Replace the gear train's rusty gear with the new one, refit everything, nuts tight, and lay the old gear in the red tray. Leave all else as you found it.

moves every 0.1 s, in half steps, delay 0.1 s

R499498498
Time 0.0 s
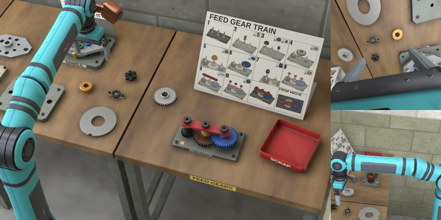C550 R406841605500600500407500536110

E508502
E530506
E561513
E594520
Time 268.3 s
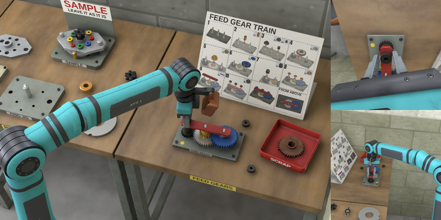C550 R488867544500600500503500600035

R498496500500360500500
R496496498500362500500
R497498498500362500500
R499498499500362500500
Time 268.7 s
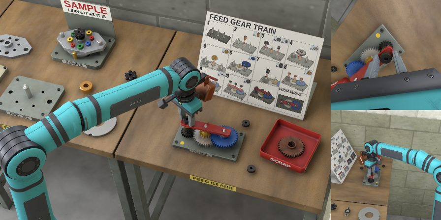C550 R488867544500600500427500569035

R499498498501362502500
R497498499501362502500
R498498498500362500500
R498496500500362500500
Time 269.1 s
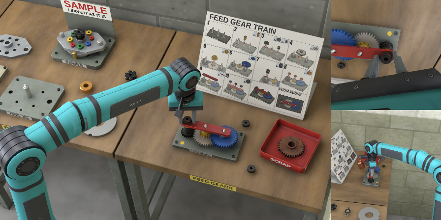C550 R488867544500600500400500492035

R498496499500362500500
R498496499500362500500
R498498499500362500500
R497498500500362500500
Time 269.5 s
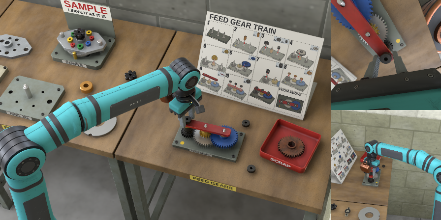C550 R488867544500600500439500421035

R497498499500360500500
R498498499500368500500
R498496498500408500500
R496496499498454500500
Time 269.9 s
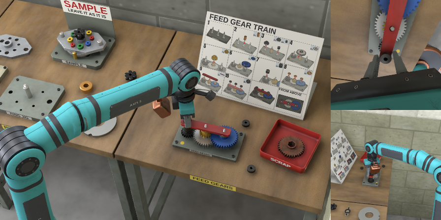C550 R488867544500600500518500402035

hold
R498498499500498500484
R498498499500500500500
hold
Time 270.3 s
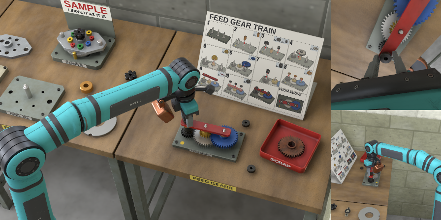C550 R488867544500600500537500407027

hold
R498498499500508500500
R498498499500546500500
R498498499500590500500
R499498497500624500500
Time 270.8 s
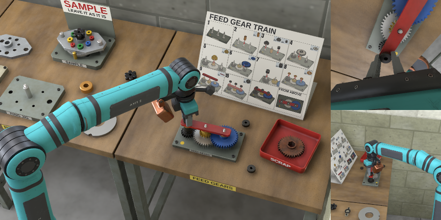C550 R488867544500600500530500405027

R498498498500636500500
R498498498500638500500
R499498498500638500500
R499498498500638500500
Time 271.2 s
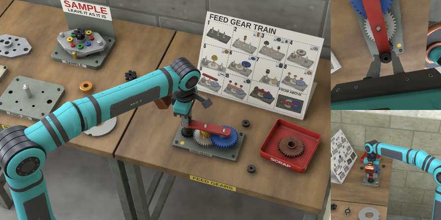C550 R488867544500600500455500411027

R498498497500638500500
R498498496498638499500
R497498496498638499500
R497498497498638499500
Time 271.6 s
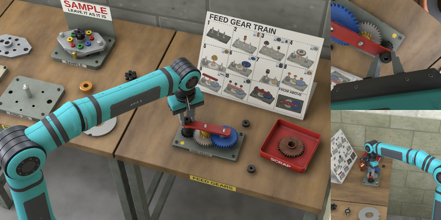C550 R488867544500600500404500473027

R498498496500638500500
R497498496500640498500
R497498497499640498500
R498498497499638498500
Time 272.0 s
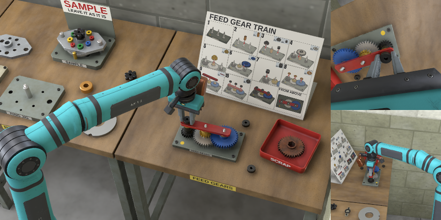C550 R488867544500600500416500554027

R497498497499638499500
R497498498498638499500
R497498497498638499500
R496498497498638500500
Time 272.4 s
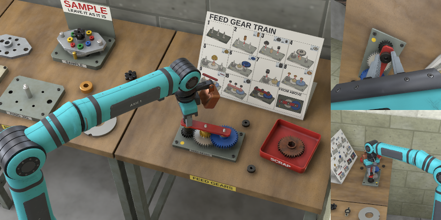C550 R488867544500600500484500599027

R496498498498640500500
R497498497498640500500
R496498497500638500500
R496498498500638500500
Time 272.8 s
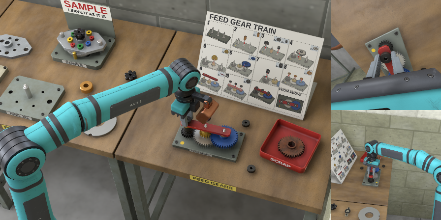C550 R488867544500600500563500578027

R496498499500638500500
R496498498500638500500
R496498499500638500500
R498498500500638500500
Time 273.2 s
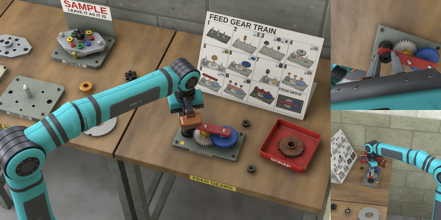C550 R488867544501600500600499506027

R498498498500632500500
R497498499500592500500
R497498499500548500500
hold
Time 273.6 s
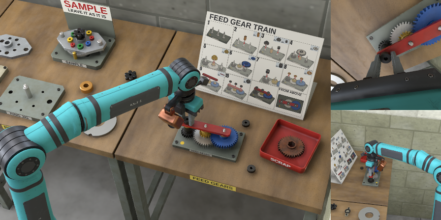C550 R488867544500600500576500436027

hold
hold
R499498499500500500510
R499498499500500500508
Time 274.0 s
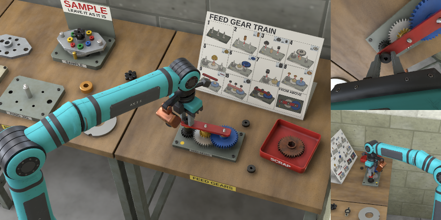C550 R488867544500600500572500431027

hold
hold
R497498500500492500500
R497498500500454500500
R497498500500410500500
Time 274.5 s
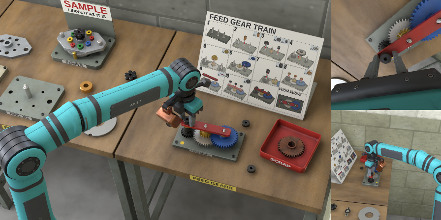C550 R488868544500600500573500431035

R497496497500380500500
R496496498500368500500
R497496499500364500500
R498498500500364500500
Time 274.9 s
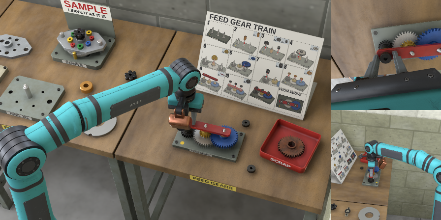C550 R488867544500600500599500486035

R498498500500364500500
R498498499500364500500
R496498498500364500500
R497498497500364500500
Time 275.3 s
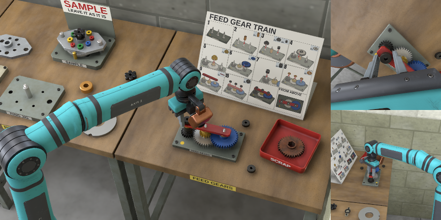C550 R488868544500600499578500563035

R497498497502364499500
R497496499502364499500
R498496499502364499500
R498496500500364500500
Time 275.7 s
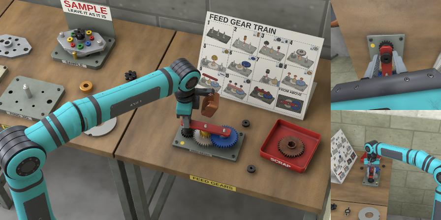C550 R488868544500600500506500600035

R498498500500364500500
R498498499500364500500
R497498498500364500500
R497496497500364500500
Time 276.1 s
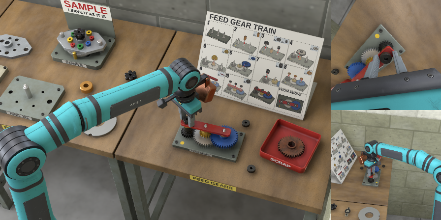C550 R488868544500600500431500573035

R497496499500364500500
R497496499501370502500
R498498498500408502500
hold
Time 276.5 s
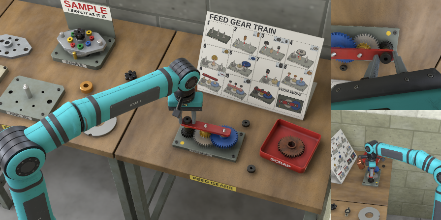C550 R488867544500600500400500500035

R498498500500486500500
R498498500500498500484
hold
hold
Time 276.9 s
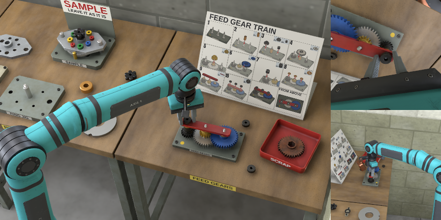C550 R488868544500600500402500479027

hold
R498496500500508500500
R498496500500546500490
R498498498500590500500
R498498498500622500500
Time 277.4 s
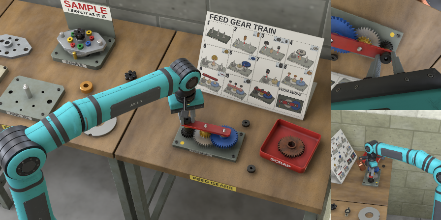C550 R488868544500600500401500486026

R498498498500632500500
R498498498500636498500
R497498499499636498500
R499498498499636498500
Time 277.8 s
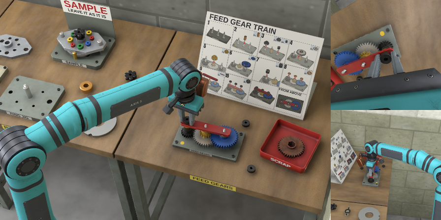C550 R488868544500600500419500558026

R499498499499636499500
R498498499498636499500
R499498497498636499500
R498498498500636500500
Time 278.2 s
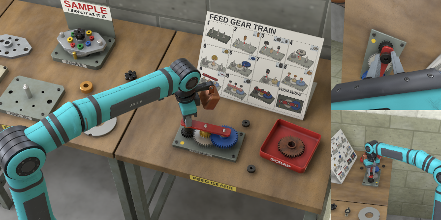C550 R488868544500600500488500599026

R498498498500636500500
R498498499500636500500
R498498496498638501500
R497498497498638501500
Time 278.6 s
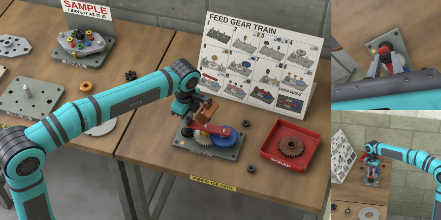C550 R488868544500600501564500577026

R497498500500472500500
R497496501501426498490
R497496501501408498490
R497496501501448498490
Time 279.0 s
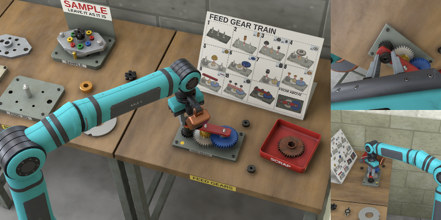C550 R488868544500600500584500554027

hold
R499496499500502500500
R499496499500524500500
R499496499499548501500
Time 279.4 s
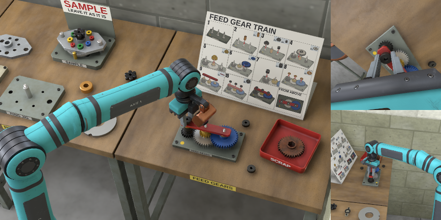C550 R488868544500600501571499571026

R496496499500566500500
R496498499500572500500
R498498499500572500500
R498498499500564500500
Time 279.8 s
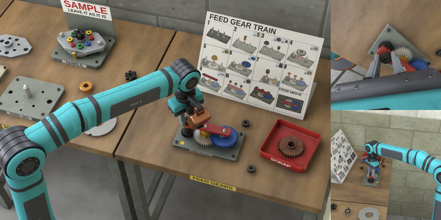C550 R488868544500600501589500545027

R498498499500544500500
hold
hold
hold
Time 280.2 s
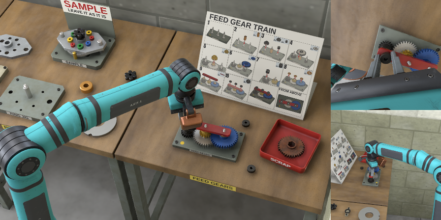C550 R488868544500600500598500518026

R498496498500502500518
hold
hold
R496498499
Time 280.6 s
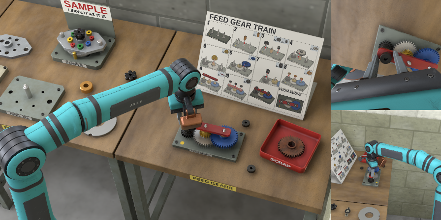C550 R488868544500600500598500517044

R496498499
hold
hold
R498478498
R500458500500496500500
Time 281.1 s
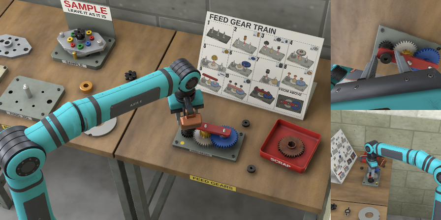C550 R488868544500600500599500517044

R518448503500476500500
R539452507500450500500
R571470511500418500500
R596484514500394500500
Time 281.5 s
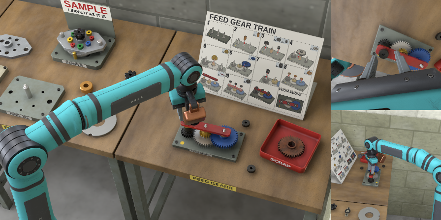C550 R491861545500600500596500529044

R614494519500380500500
R622498522501376498500
R626498520501376499500
R626500520502376499500
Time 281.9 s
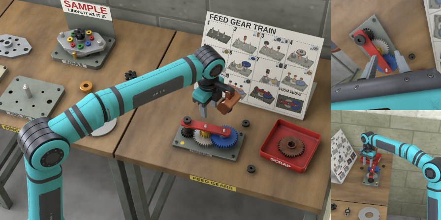C550 R510859548499600500557501582044

R623516520501374497500
R615540518501372498500
R591568515500370498500
R557590509500368498500
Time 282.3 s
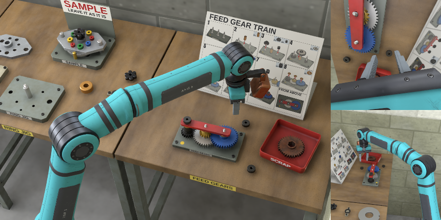C550 R532862552500600500484500599044

R526586503501382498500
R507566500501402498500
R500534500501436499500
R497514500
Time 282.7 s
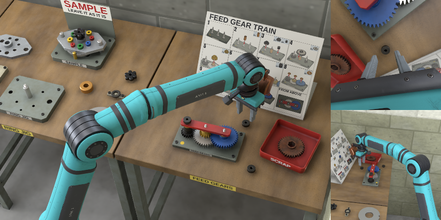C550 R539876553500600500423500564044

hold
R497498499500498500500
hold
hold
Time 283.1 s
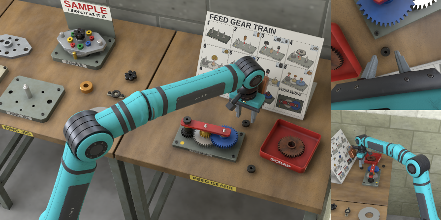C550 R539879553500600500415500552044

R498506497
R498514497
R498530497
R497540499
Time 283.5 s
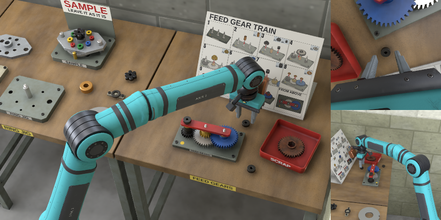C550 R539880553500600500415500552044

R497538499
R497528499
R497514499
hold
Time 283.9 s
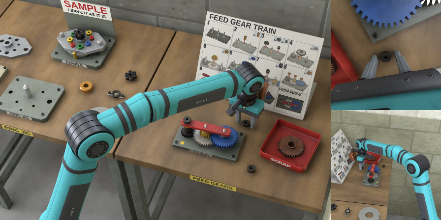C550 R539887553500600500415500552044

hold
hold
R499498498500500500479
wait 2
R497496499
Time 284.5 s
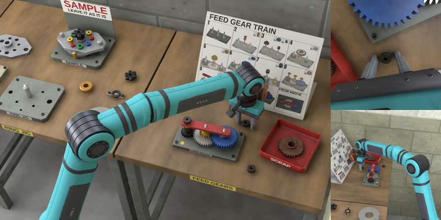C550 R539888553500600500415500552044

hold
hold
hold
hold
R497484499500480500496
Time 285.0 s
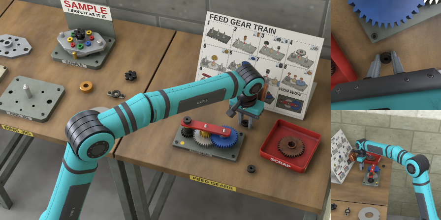C550 R539888553500600500415500552027

R497468499500456500500
R499438498500426500500
R496410497500406500500
R490388495500392500500
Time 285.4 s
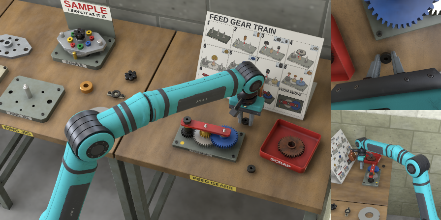C550 R539883553500600500405500532027

R476378490502388500500
R446392478500388500500
R417418464500388500500
R391452454500388500500
